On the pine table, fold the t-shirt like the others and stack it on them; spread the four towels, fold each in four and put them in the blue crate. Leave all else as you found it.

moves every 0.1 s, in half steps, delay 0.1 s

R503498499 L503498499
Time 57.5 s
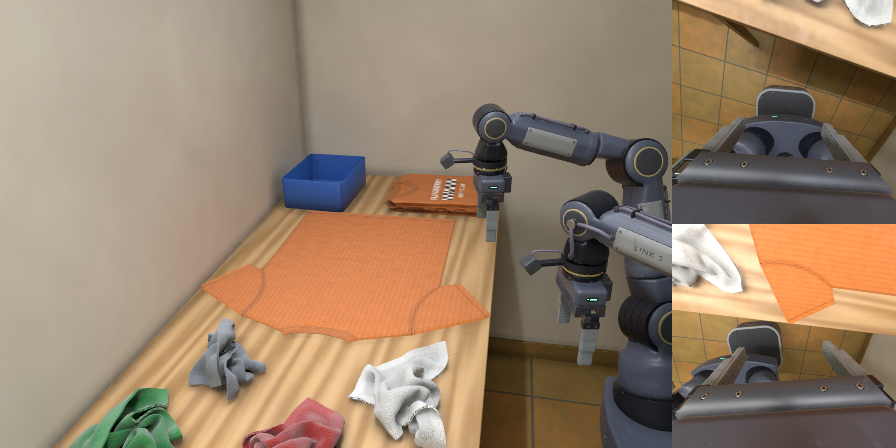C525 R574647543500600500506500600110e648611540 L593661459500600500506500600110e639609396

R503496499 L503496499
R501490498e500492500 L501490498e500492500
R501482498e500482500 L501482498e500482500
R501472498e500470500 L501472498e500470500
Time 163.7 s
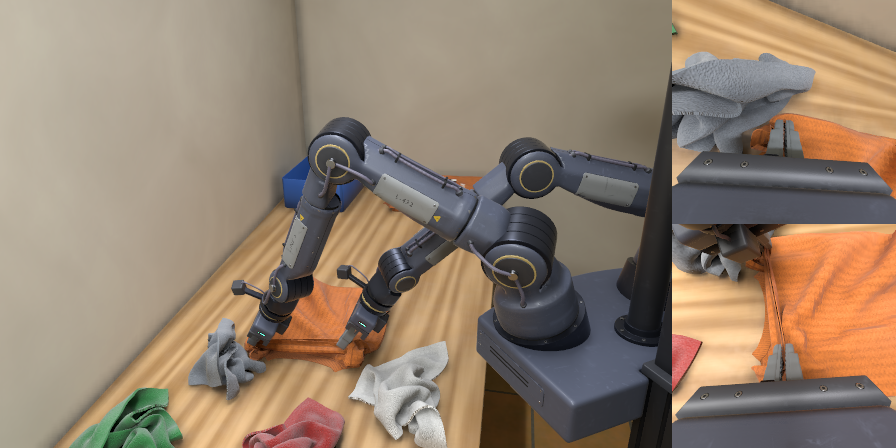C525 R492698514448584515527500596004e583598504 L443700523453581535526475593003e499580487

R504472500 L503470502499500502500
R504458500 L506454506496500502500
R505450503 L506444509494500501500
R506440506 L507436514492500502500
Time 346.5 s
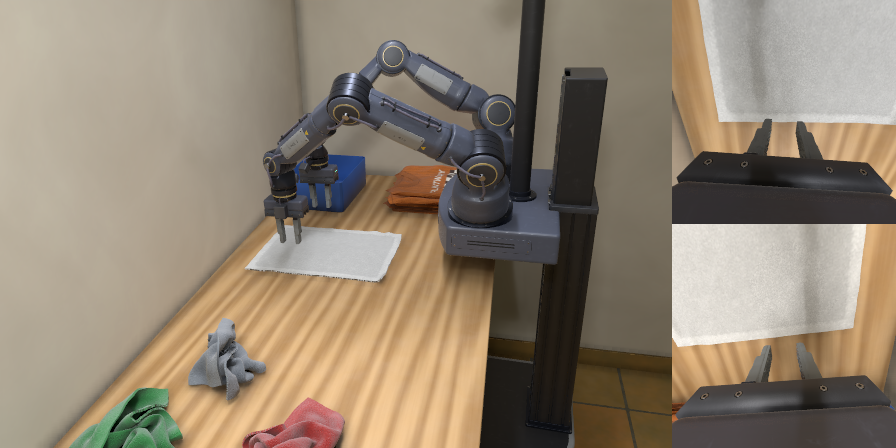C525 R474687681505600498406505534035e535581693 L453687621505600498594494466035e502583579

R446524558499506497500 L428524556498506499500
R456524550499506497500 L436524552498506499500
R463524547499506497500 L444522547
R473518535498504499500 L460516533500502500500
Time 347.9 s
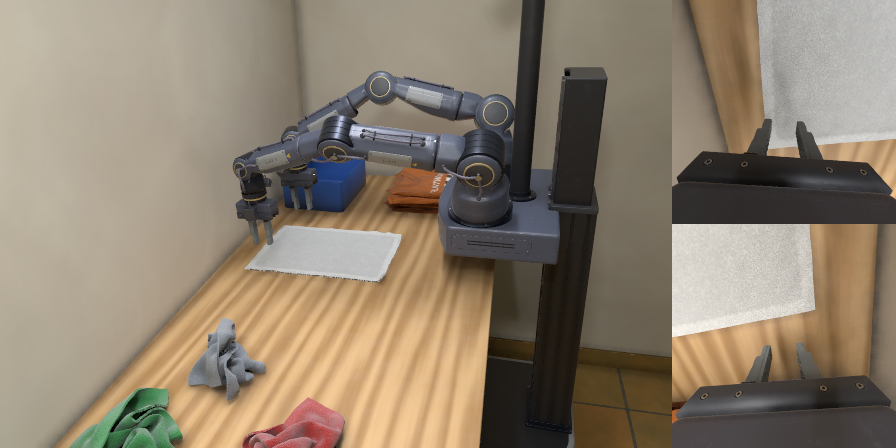C525 R462694694507600497408508538035e526600696 L437694633507600497592492463035e495608597

B531504532
B527503528
hold
hold
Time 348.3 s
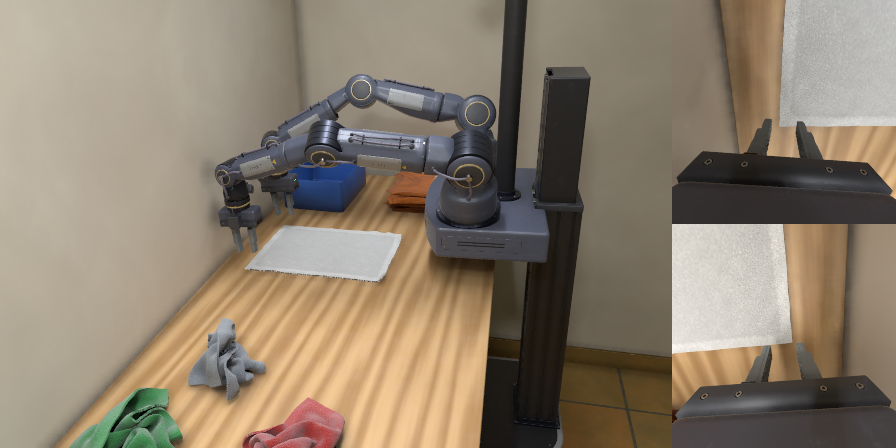C525 R445695684508600498405508530035e511600692 L424695621508600498595492470035e487608590

hold
hold
hold
hold
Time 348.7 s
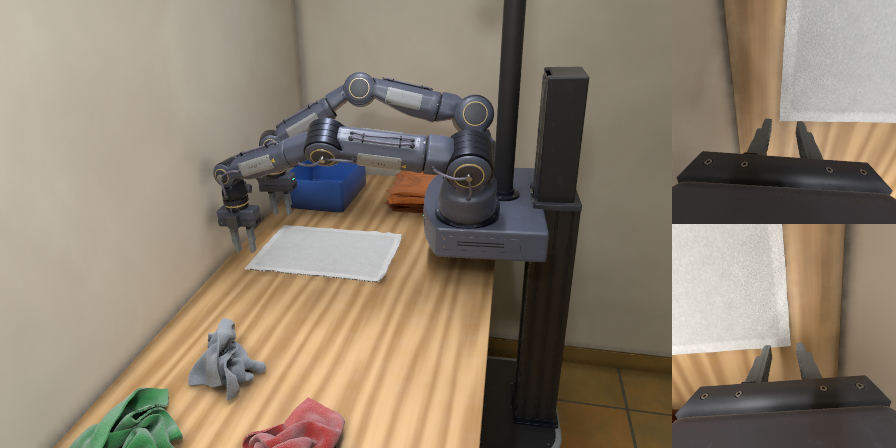C525 R446694684508600498405508530035e512600692 L426694621507600498595492470035e488608590

R503498499
hold
hold
hold
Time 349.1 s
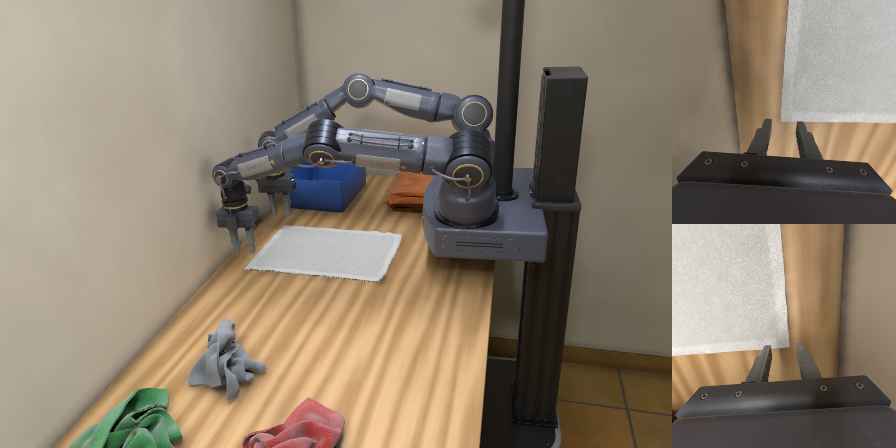C525 R446694684508600498405508530035e512600692 L426694621507600498595492470035e488608590

R504504500 L504504500
R504508500 L507508500500500500503
R507514500 L510514499
R506518499500500500503 L512518500
R506522499 L512522500
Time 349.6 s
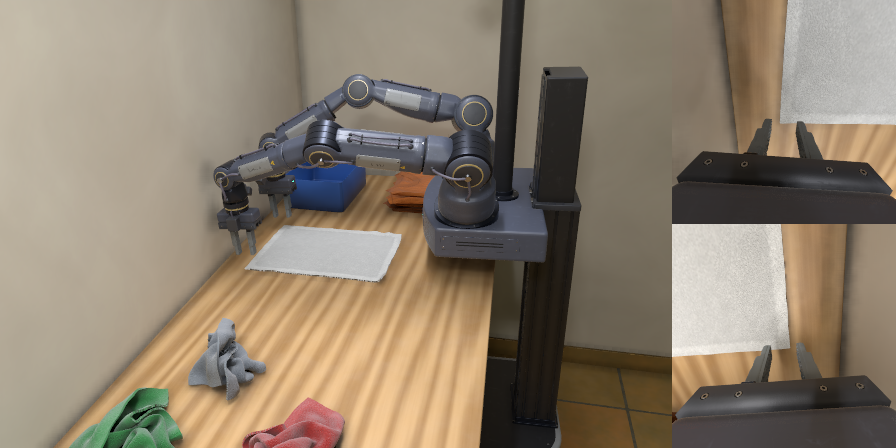C525 R447697684508600498405508530035e512601692 L427697621508600498595492470038e488609590

R504524500 L510526499
R504526500 L508526498
R504528500 L507526500
R503524499 L504524500
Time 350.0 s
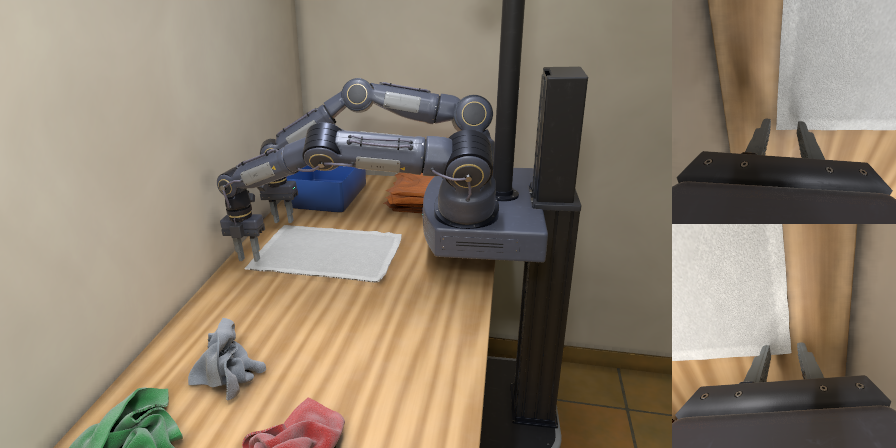C525 R447702684508600498405508530038e511605692 L428702621508600498595492470038e488611590

R503520499 L503520499
R503514499 L503514499
R503508499 L502508501
R503504499 L502504501
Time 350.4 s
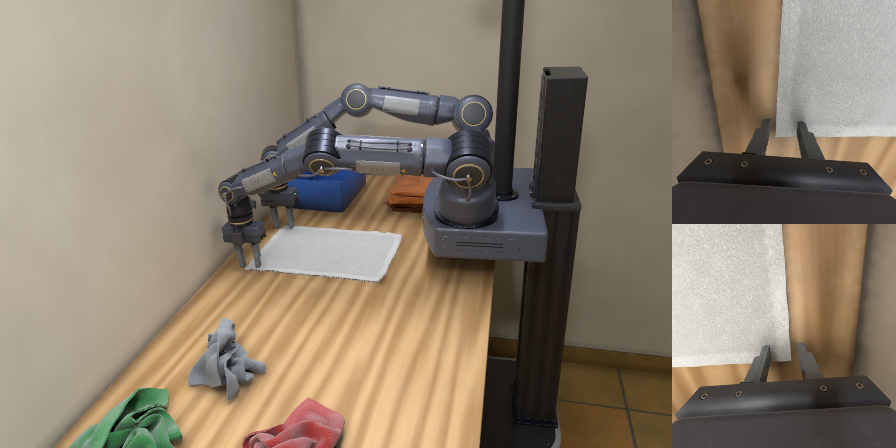C525 R447706684508600498405508530038e510607691 L428706621508600498595492470038e487614590

R503504499
hold
hold
R503504499499500502496 L503504499500500500497
hold
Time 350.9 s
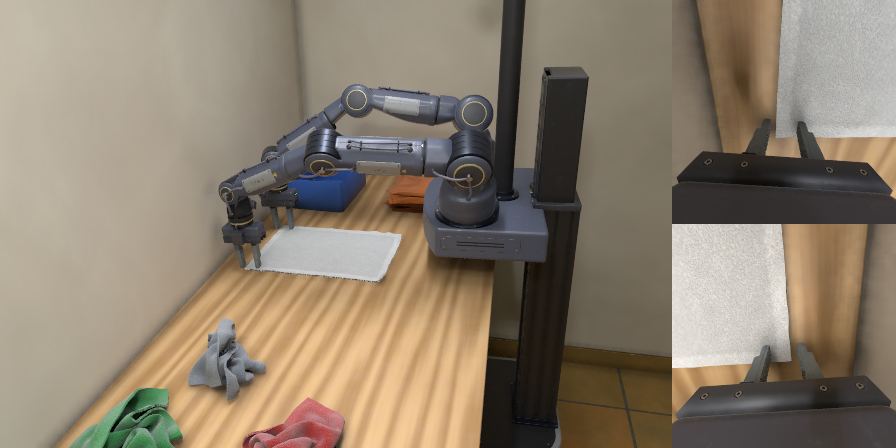C525 R447706684508600498405508530038e510607692 L428706621508600498595492470037e487614590

R504504500500500500493 L504504500500500500494
R506504499
R507504500 L507504500498500499492
R508504498499500497496 L508502498
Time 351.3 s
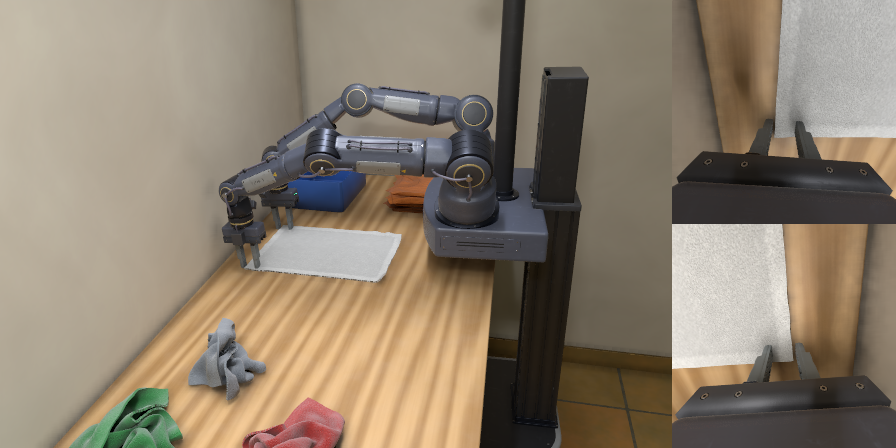C525 R447706684507600497405508531031e510607692 L428706621507600498595492470028e487614590

R508504498499500497492 L508502498499502497496
R508504498 L508502498
R507504497502500501497 L508502498500500500496
R508502498 L509502497
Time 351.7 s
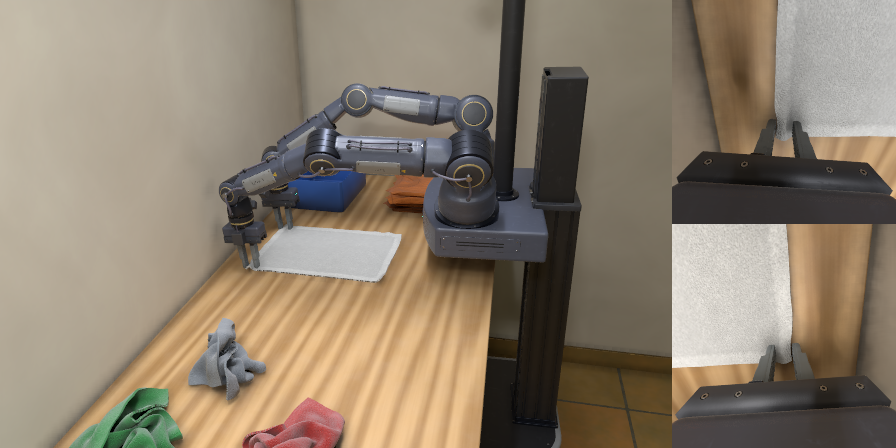C525 R448706683509600497405509531020e510607692 L429706621509600497595491470020e487613590

R508504498500500500496 L508502498500500500497
R508504498 L508502498
R508504498499500502497 L508502498500500500497
L508502498
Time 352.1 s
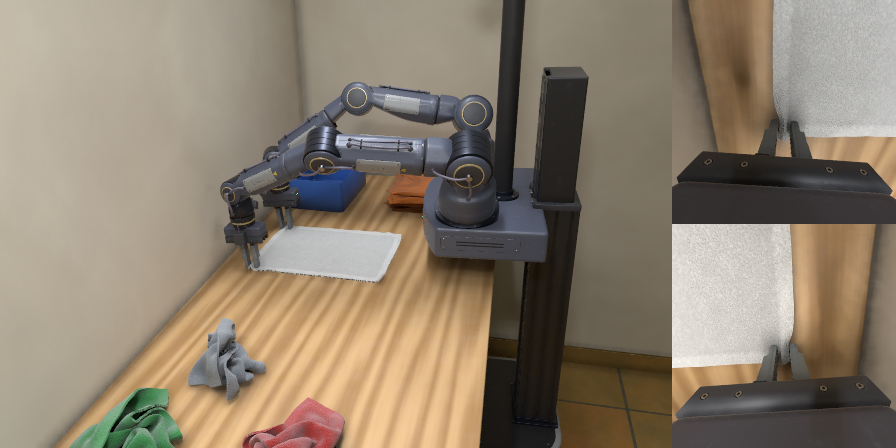C525 R449706683509600497405509531014e511605692 L430706621508600497595491470014e487612589

R508504498500500500496 L508502498500500500496
L508502498
R508504498500498500495 L507502497500500500495
R509502497500498500495 L508502498
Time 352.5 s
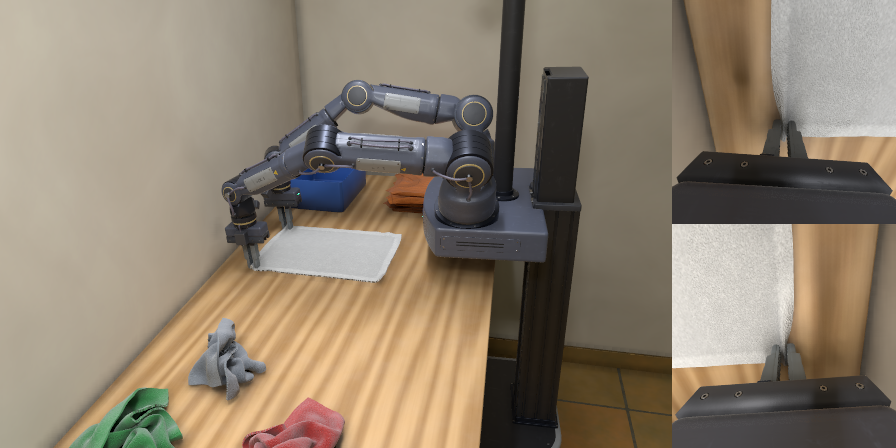C525 R450706683508600497405509531005e511604692 L431706621508600497595491470005e487611589

R508504498 L508502498
R508504498 L508502498
R508502498 L507502497
R508502498501500498490
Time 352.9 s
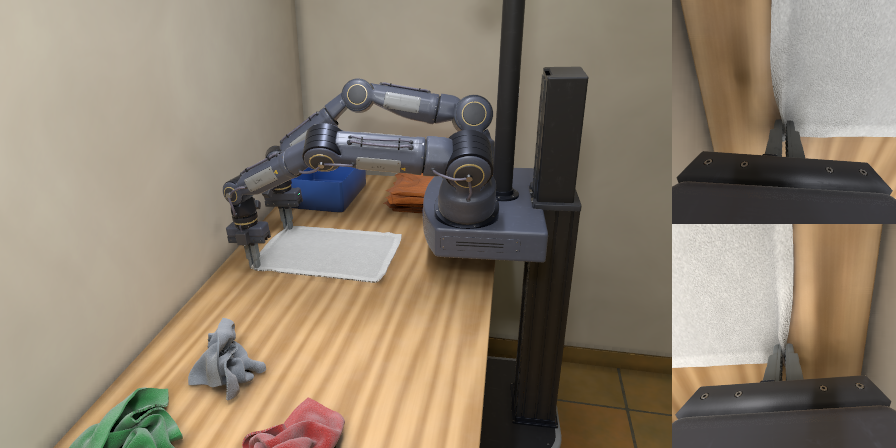C525 R450706683508600497405508530005e511604692 L431706620508600497595492470005e487610588

hold
hold
hold
R506490499 L507488497
R508474498500500500500 L509472497
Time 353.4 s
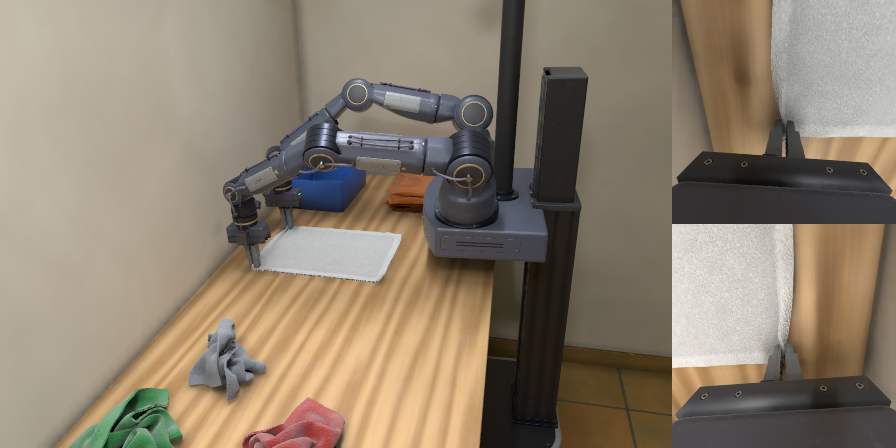C525 R451705683508600498405508530004e511603692 L432706620508600497595492470005e488609588

R514454497 L513454494
R518440495499500502500 L518442495
R523432494 L523432494501500503500
R529430492 L530430493
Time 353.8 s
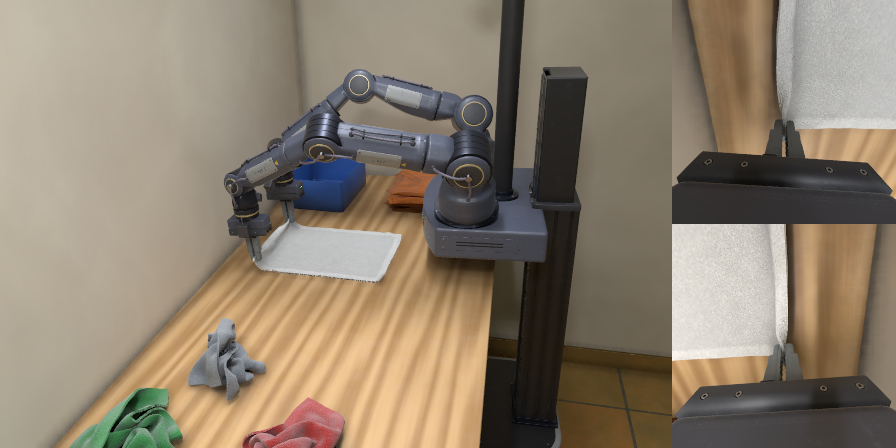C525 R453696682507600497405508530004e514592693 L434696619508600497595492470005e489598584

R535428489502500501500 L536428492
R541430488 L540430490
R545434489 L545434489502498501500
R551440487500500500500 L552438486
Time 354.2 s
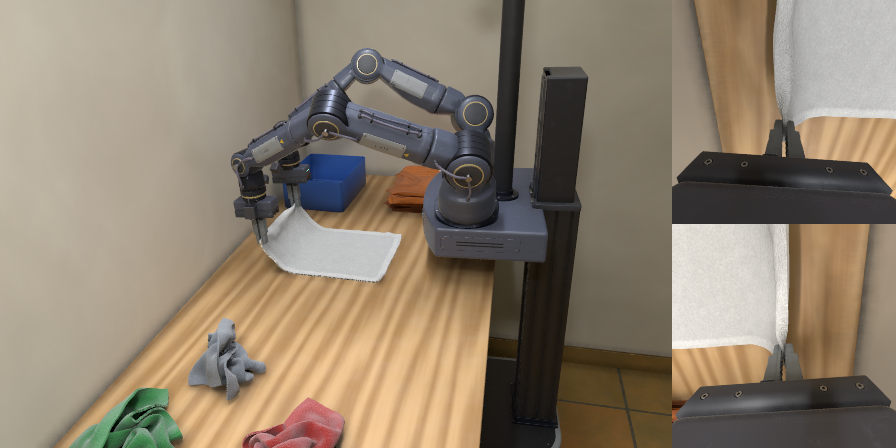C525 R460682680507600498405507530004e521578694 L441682617507600498595493470005e495583579

R557446485499500502500 L557446485
R560454484 L560452484500500500500
R566458483 L566458483499500502500
R570464481502498501500 L568464482
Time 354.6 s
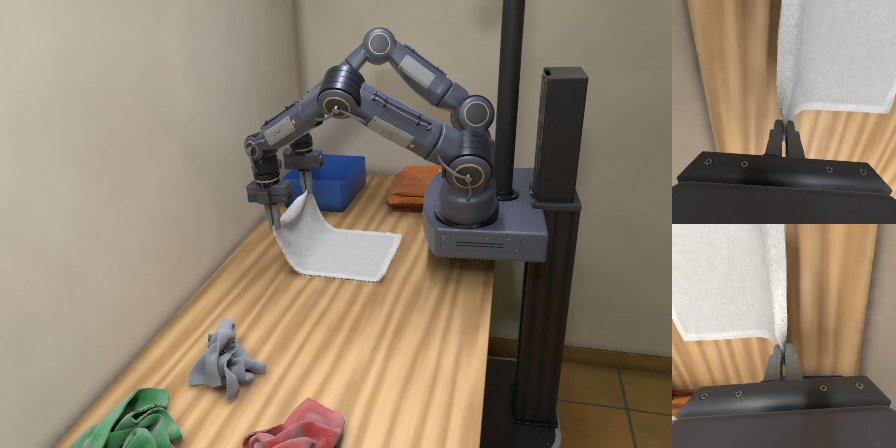C525 R471672677506600498405506530004e531565695 L453672614506600498595494471005e503570573

R572470480 L572470480
R572476480 L572476480502500501500
R574482481500500500500 L575482479
R575490479 L575490479
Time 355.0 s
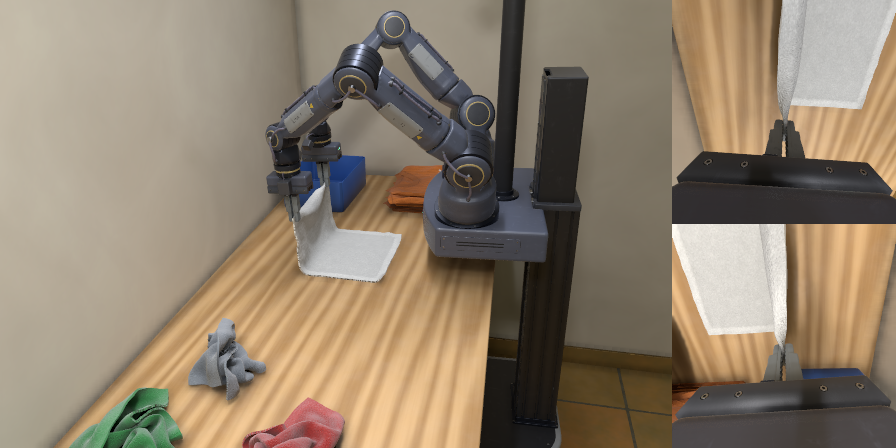C525 R488666672505600499404505529004e540555694 L469666610504600499595496470005e513560567

R575500479501500503500 L575500479500500500500
R575508479 L575508479
R574516481 L574514481501498503500
R574520481 L572520480
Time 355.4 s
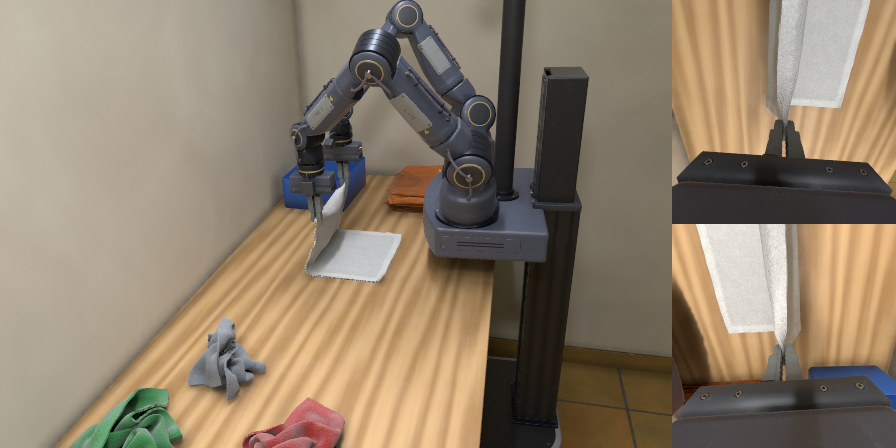C525 R501667668503600499404503529004e547550693 L482667606504600499595496470005e520554564

R571524482 L571524482
R570528481501500503500 L568530482
R567538481 L567536484502500501500e504498498
R561542482 L563542483501500503500e494502501
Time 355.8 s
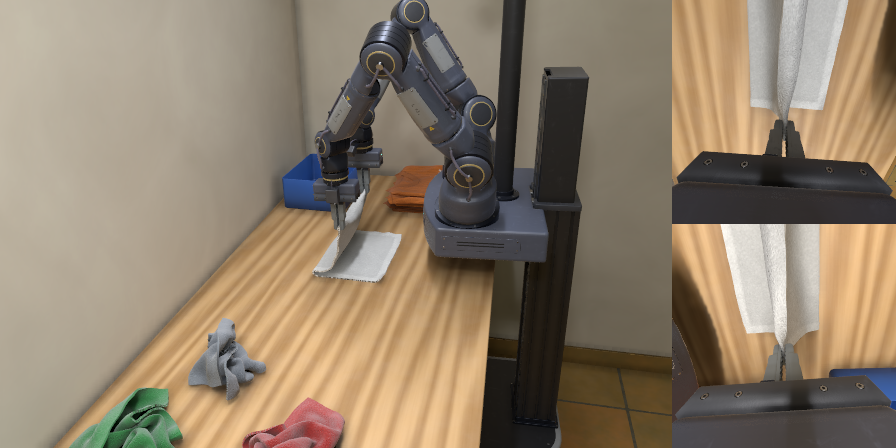C525 R515672664502600499404502529004e549548689 L496672602503600499596497471005e523552563

R557550485 L556550484e483508515
R552554486501498503500 L549556486
R545562489 L545562489
R537564491 L537564491501500503500
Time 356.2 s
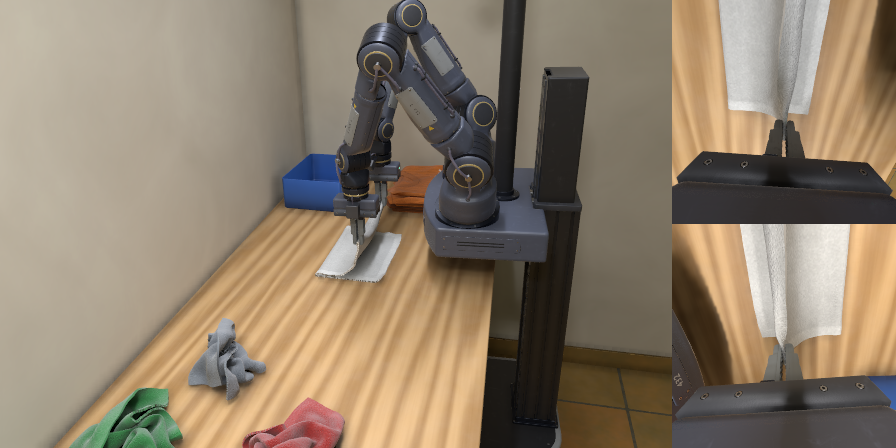C525 R527683661501600500404502529004e543552678 L507683599502600499596498471005e518555569

R529560492 L529560492
R522552495 L522552495
R514540497501500503500 L516540498e485520616
R510530499 L510528499e501518624
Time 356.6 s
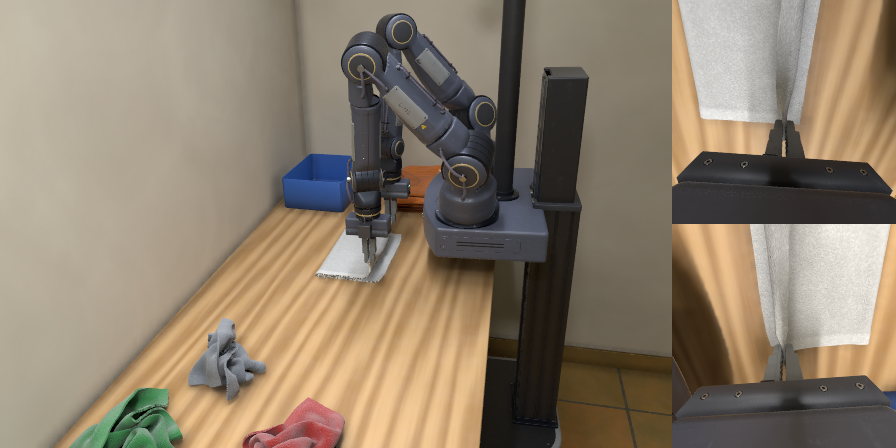C525 R532695659501600500404501529004e535559665 L513695597501600500596499471005e512560588

R504514500 L503512499e509510582
Le506504532
hold
hold
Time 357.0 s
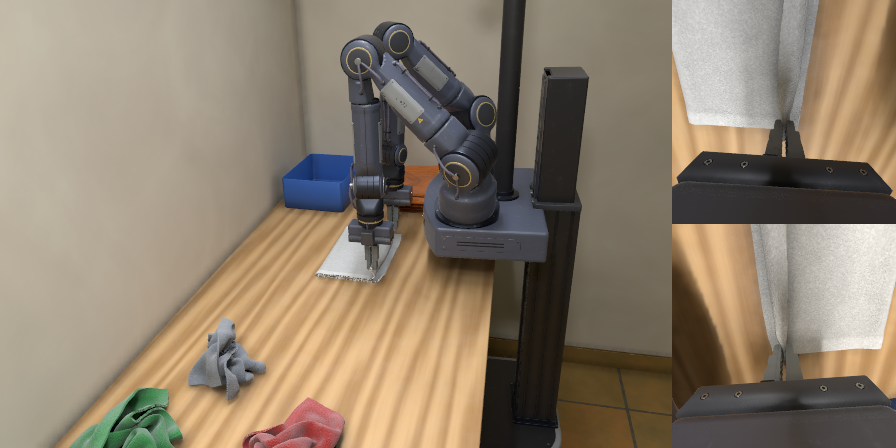C525 R532698659501600500404501529004e534561662 L513698597501600500596499471005e513561599

hold
R503506499 L507506500e505510541
R506512499 L510512499e513520584
R508520498 L510518499501500503500
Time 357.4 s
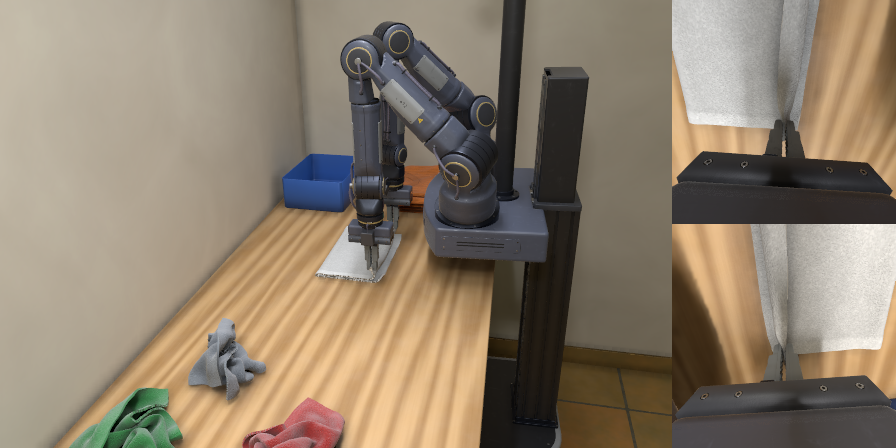C525 R532699659501600500404501529004e534562661 L514699597501600500596499471005e514563607

R510522499 L511522498
R508520498 L509518497
R507514497 L507512497
R504508500501500503500 L504506498
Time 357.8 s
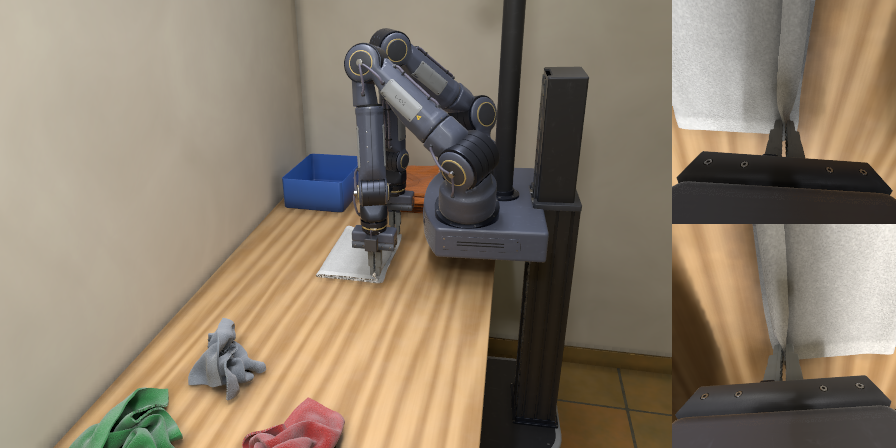C525 R534703658501600500404501529004e532566656 L516703596500600500596500471005e515570619

hold
R503498499 L503500499
hold
R503498499500500500509 L503500499499500502509
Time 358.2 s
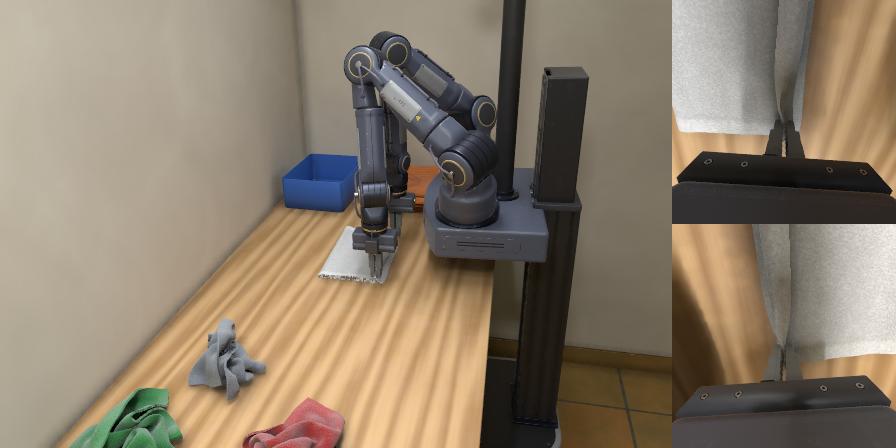C525 R534704658500600500404500529004e532567654 L516703596500600500596500471005e515570620

hold
R502500501500500500510 L503500499500500500510
R503500499500500500505 L506500499500500500504
R504500498500500500504 L506500499500500500500
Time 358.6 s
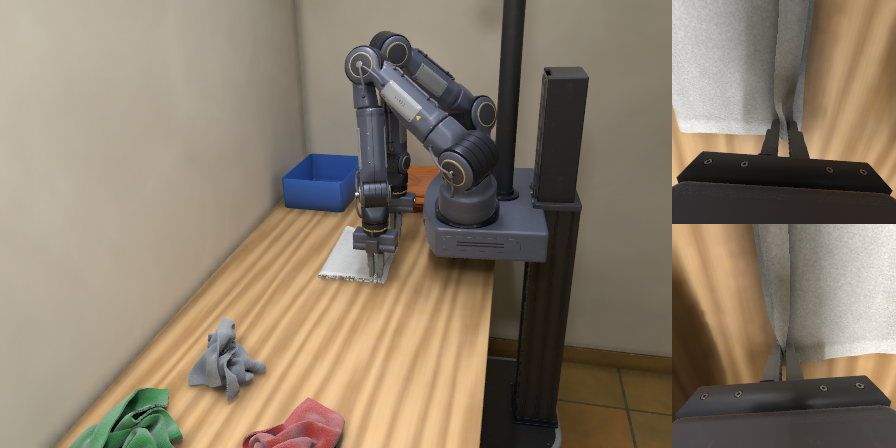C525 R534704659500600500404500529014e532567654 L516704596500600500596500471014e515571621

R508498498 L507498500
R508498498500500500509 L508498498500500500509
R511498498 L511498498
R511498498500500500517 L512498496500500500517
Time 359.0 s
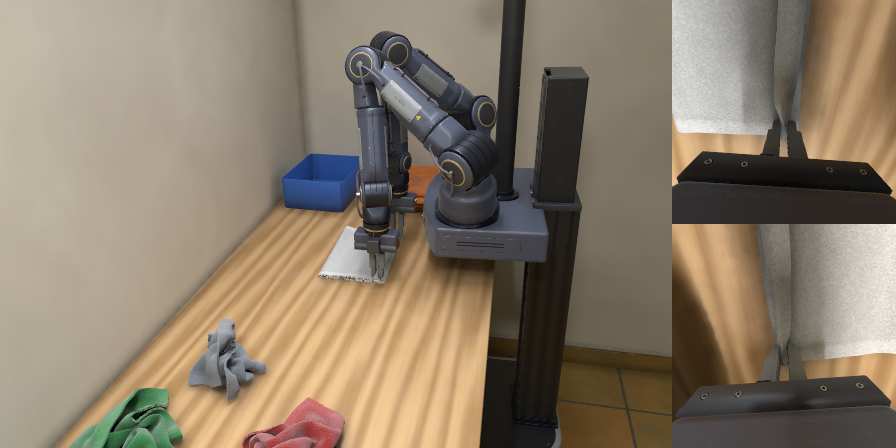C525 R535703658500600500404500529014e532567653 L517703596500600500596500471009e516571623

R514492497 L514494497
R514486497 L515488495
R514478497 L513478499
R508474498 L508472498
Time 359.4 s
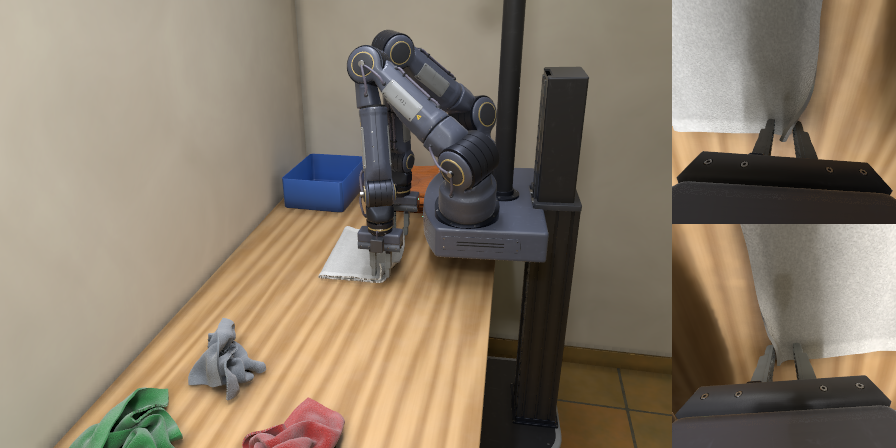C525 R538702658500600500404500529026e535564653 L520702595500600500596500471026e518569622

R504470498 L506470499
R502470501 L503470499
R499470502 L499470502e508454432
R493470503 L498472503501500498500e500456407
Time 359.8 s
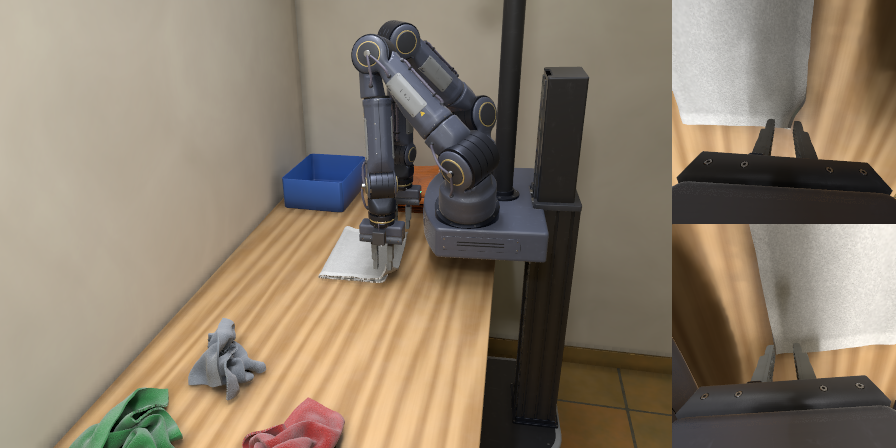C525 R538696657500600500404500529026e539558658 L520696595500600500596500471026e520560612

R493474503 L502480504500500496500e480468361
R492478502 L493480503500500500500e474480329
R494484501 L487480499e487490368
R496488500 L487484499500500504500e501494432
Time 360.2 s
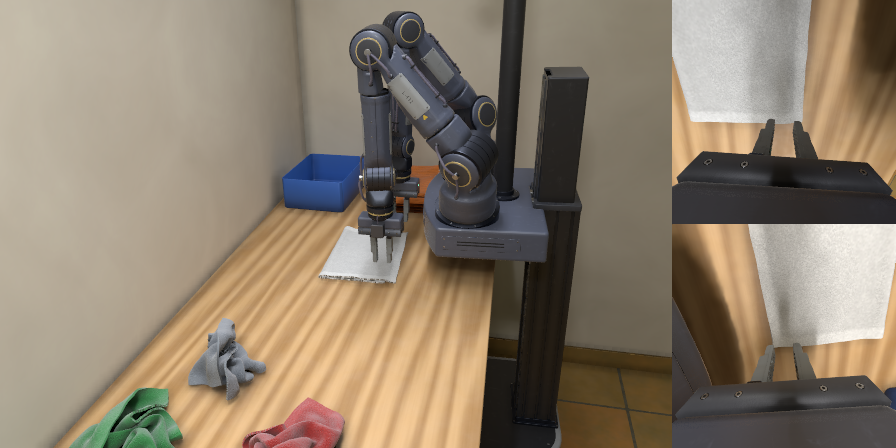C525 R536691658500600500404500529026e542554665 L519691596501600500596499471026e517554584

Le501500479
L502498504500500500500
hold
hold
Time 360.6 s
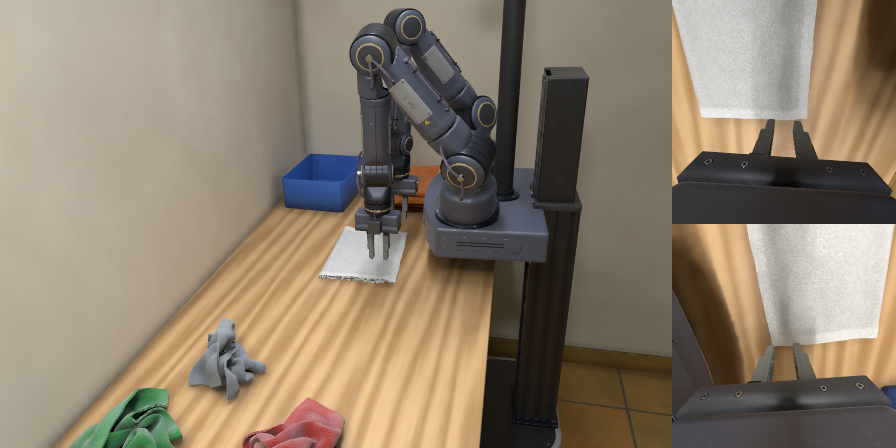C525 R536690658500600500404500529026e542553665 L518690596500600500596500471026e518554580

R502500501 B499500499
B491504494
B477510485
B464516476
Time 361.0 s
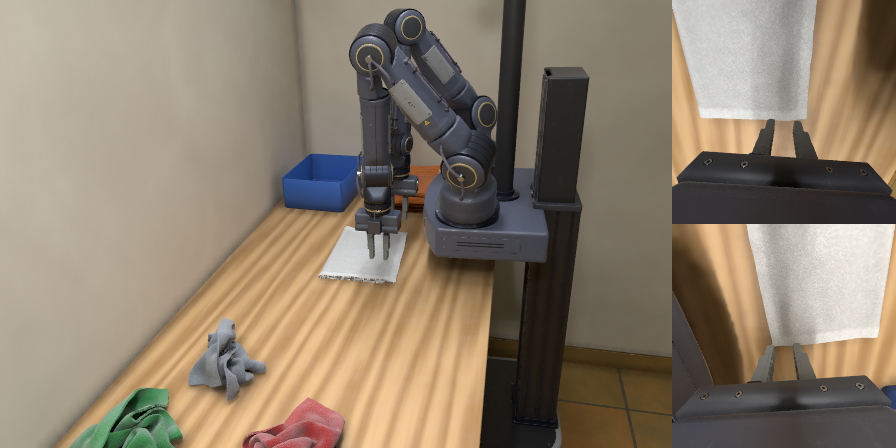C525 R539690657501600500405501530026e546553664 L520690595500600500595499470026e520554579

B455520470
B455520470
R497500501 B462516474
B477510484
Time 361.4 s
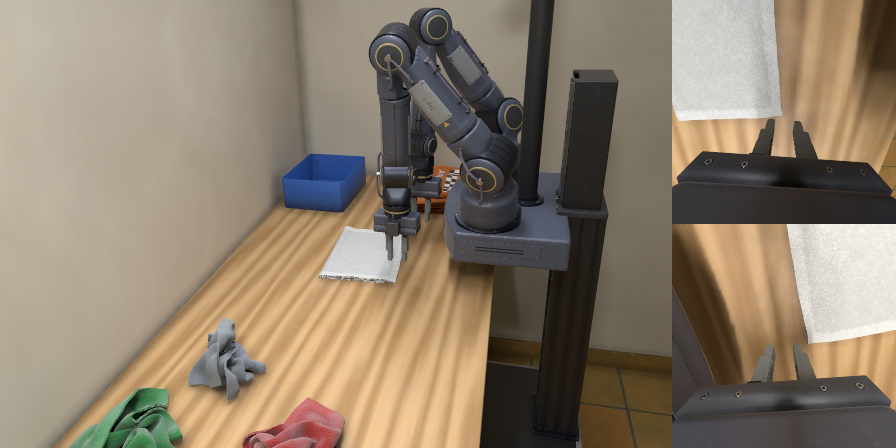C525 R557690650500600500407500537026e565553656 L533689590500600500593500463026e532554574

hold
hold
hold
hold
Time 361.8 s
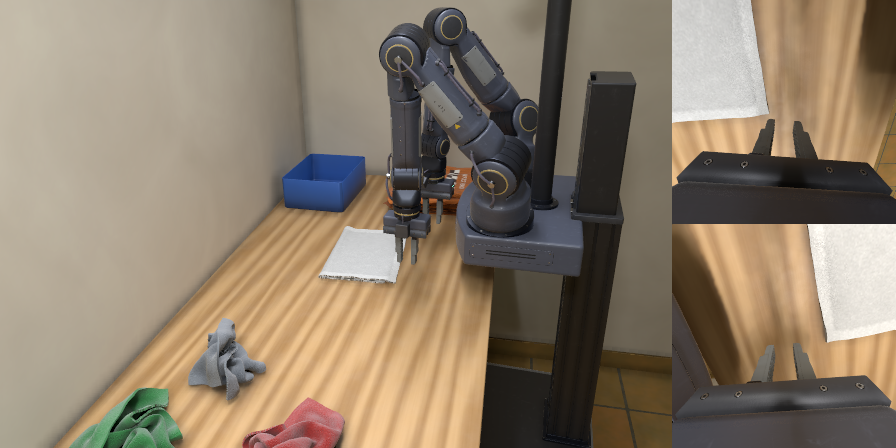C525 R560690649500600500408500539026e567554656 L535690589500600500592500461026e533554574

hold
hold
hold
hold
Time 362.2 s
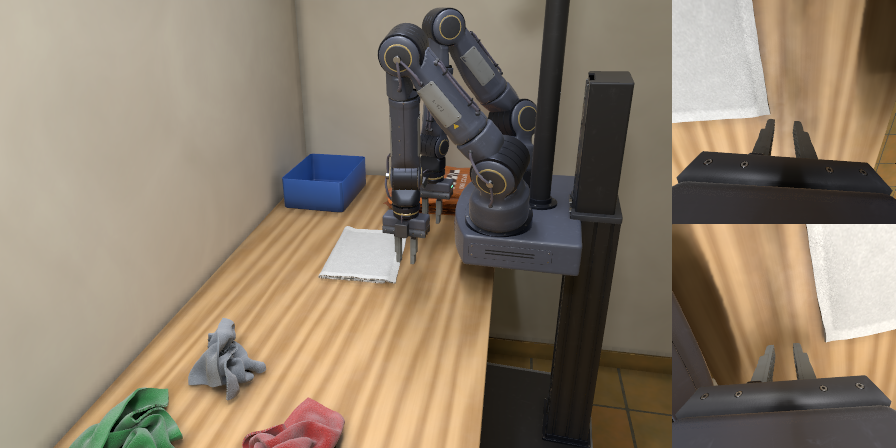C525 R560690649500600500408500539026e567553656 L535690589500600500592500461026e533554573

R490504505501498503500 L498504503501496503500e496504514
R477510509501494506503 L493510507501492506503e493508526
R460518517503490509500 L488518511501488506500e482518524
R450524522504486512506 L483524515502484508505e464532493
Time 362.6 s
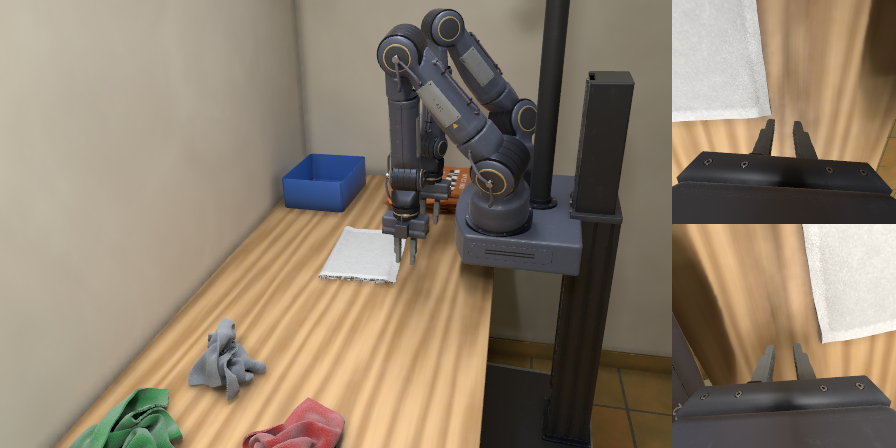C525 R557691650498600500407498537026e565555654 L534691590498600500593502464026e531556577

R442526524505484515500 L479528518502482511500e451544469
R440526523505484515500 L478528519504480512500e451548466
R452520519504488512500 L483522515503484509500
R469512516502492508500 L490512512503488507500
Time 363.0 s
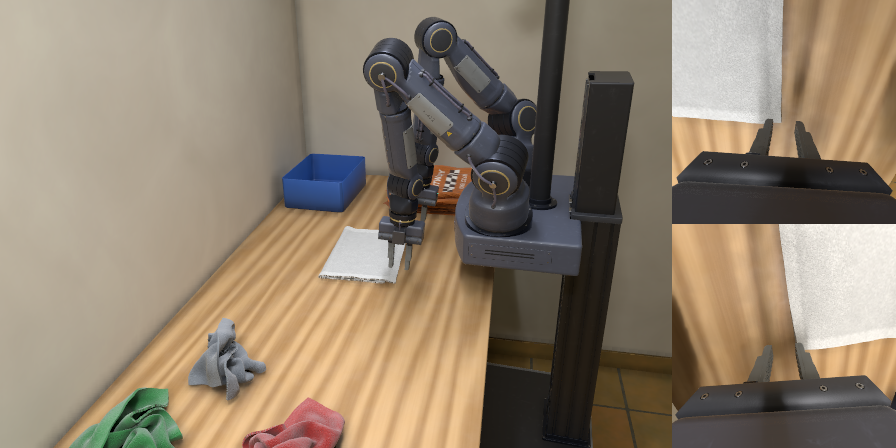C525 R543697655487599503404487525032e559561649 L529698594490600502597510478031e522565572

R487506509502496504500 L496504507
hold
hold
R502498501
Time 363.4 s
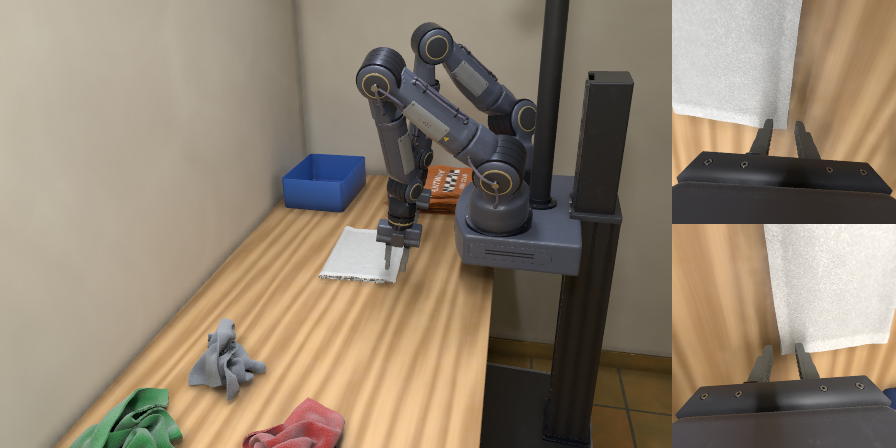C525 R542698656486599504404485523032e559562648 L528698594489599502597511480031e521566571

hold
R502504501 L502504501
R500510500 L500510500
R500516500 L498518499
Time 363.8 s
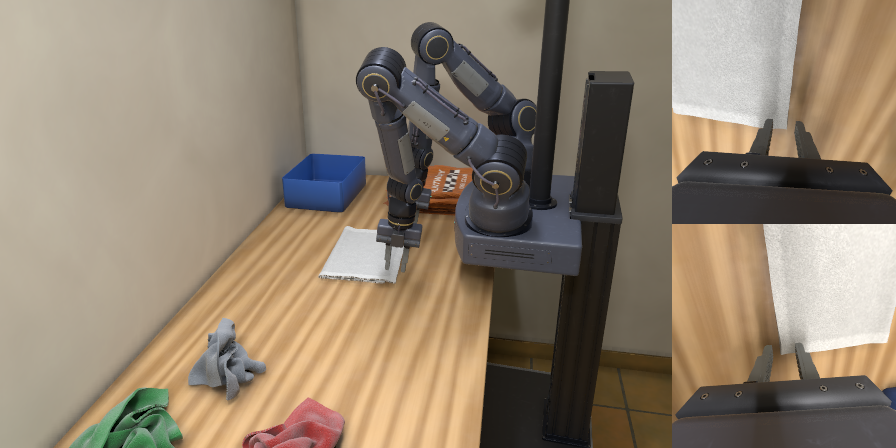C525 R542699656486599504404485524032e558564647 L528699595489599502597511480031e520567571

R502522501 L497522501
R502526501 L502526501
R502526501 L502526501
R502520501499500502500 L503520499
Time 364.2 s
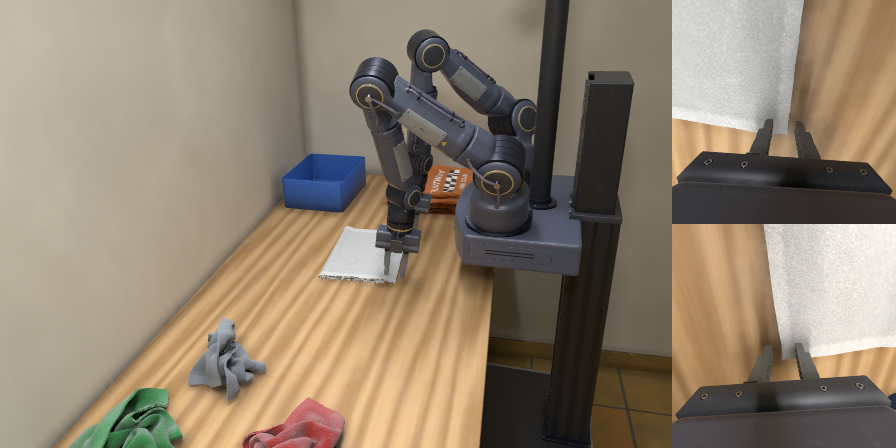C525 R541704656486599504404485524032e554569643 L528704594489599502597511480031e515574570

R503512499 L503512499
R503504499
hold
hold
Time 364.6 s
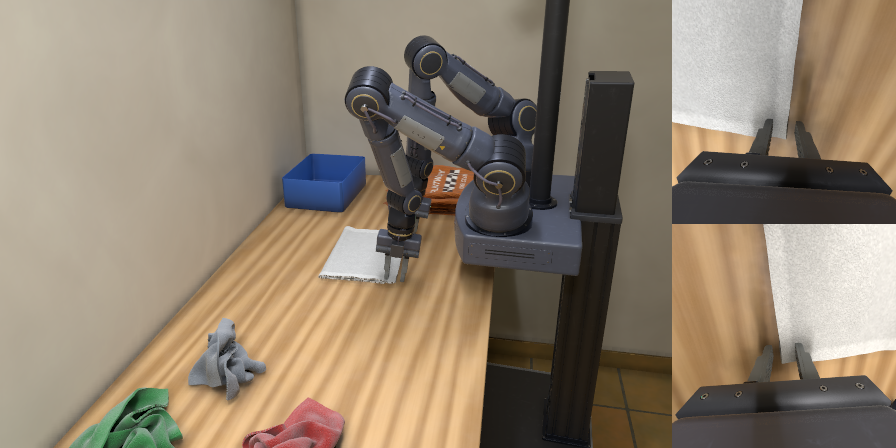C525 R541705656485599504404485524031e554570642 L528706595489599502597512480031e514576570

R503504499500500500497 L503506499500500500497
hold
R502504501500500500494 L500506500500500500495
R500504500
R499504502501500503497 L497504501500500500496
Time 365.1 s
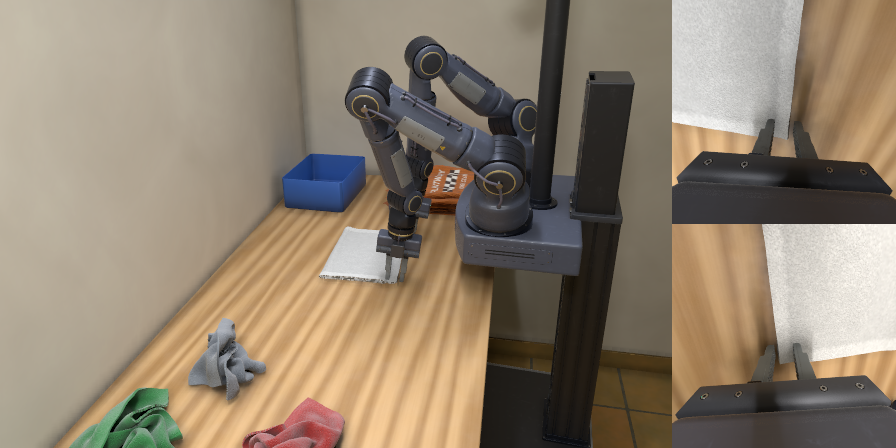C525 R541705656485599504404485524025e554570642 L528706595488599503597512480027e514576569

R496504502 L496504500501500503500
R498504503501500503497 L497504501501500503497
R496504502 L497504501501500503500
R496502502502500501496 L497504501501500503496
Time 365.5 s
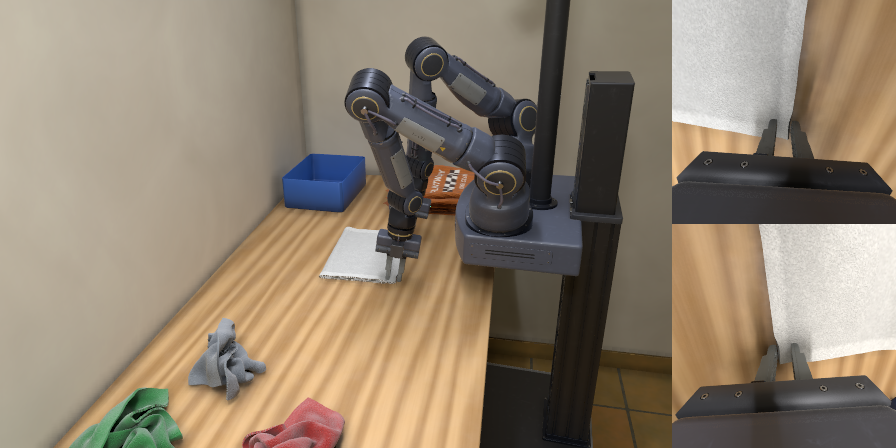C525 R541705656483599504404483524020e554571640 L527706595486599503597514480020e514576568

L497504501500500504500
R499502502500500500497 L497504501500500504497
R497502501
R499502502500500500497 L497504501500500500497
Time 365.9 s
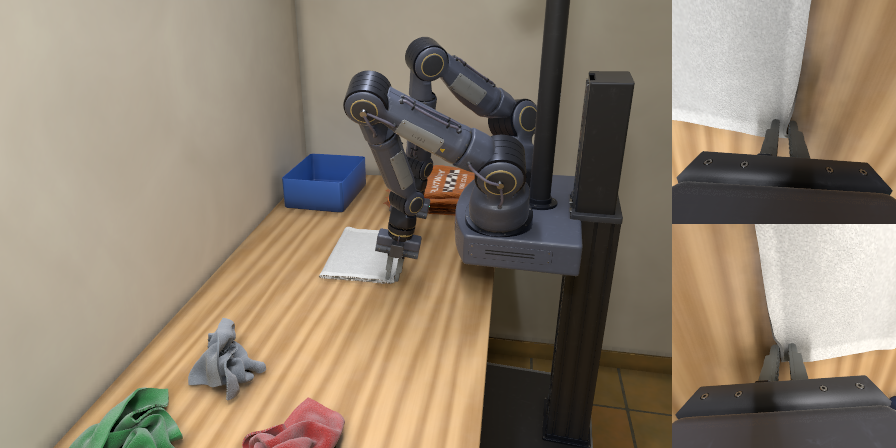C525 R540705657483598504404482524012e554571640 L526706595483599504596517480013e513578567

R496502502
R499502502500500500495 L497504501500500500495
R496502502500500500495 L497504501500498500495
L497504501
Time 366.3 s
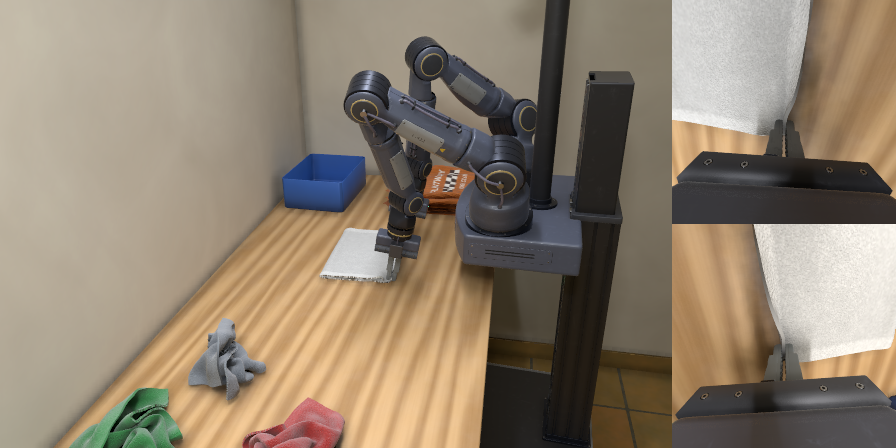C525 R539705657483598504404482523004e554571640 L526705595483599504597517480004e513577567

R497502501 L494504501500500500500
R497502501
R499502502498500499490
hold
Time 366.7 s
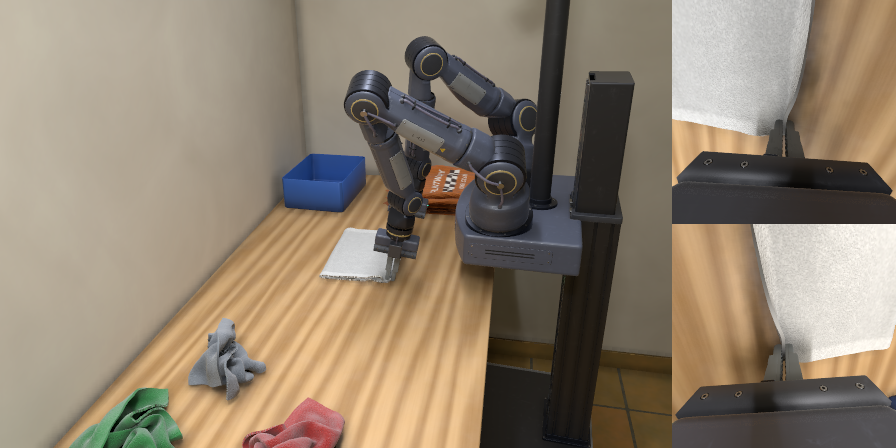C525 R538705657483598504404482523003e554570642 L525705595483598504596517480004e513577567

hold
hold
R496492502500500496500 L496492500498500496500
R492480505498498492500 L490480501497500491500
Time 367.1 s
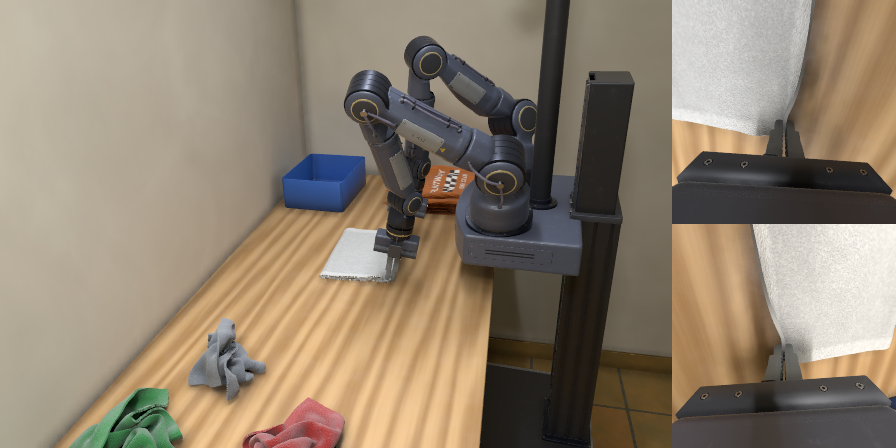C525 R538705657484599504404483523003e554570644 L525705595484599503597516480004e514576568

R490474505498498489500 L487474501497502491500e539444546
R488472507498500489500 L490472501497502491500e544444554
R490472505498500489500 L494472498496500488500e548450559
R488472507497498491500 L485470505e544458547
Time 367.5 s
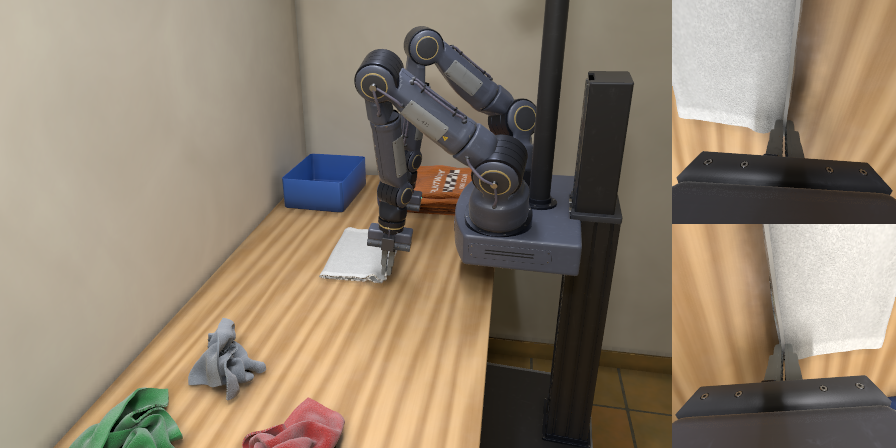C525 R535699658491600502403491523003e555564663 L522700595492600501597508479003e523565578

R488472507498498492500 L480470509502500494500e527472503
R485472505498500492500 L485472505500502493500e506486457
R486474503498500492500 L489474502499502490500e495496430
R485472505498500492500 L489472502497502491500e495500430
